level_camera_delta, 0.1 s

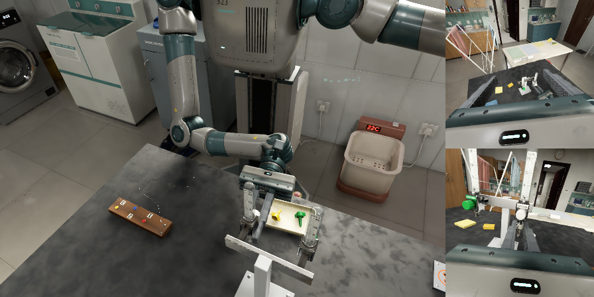R 17 561 325, -36 7 -93, -93 0 36, 18. L 334 124 403, -71 43 -56, -66 -13 74, 128. Camera 1505, -5 68 73, 100 7 0

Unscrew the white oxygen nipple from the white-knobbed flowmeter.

R501503501501503500482 L498500500500500500500
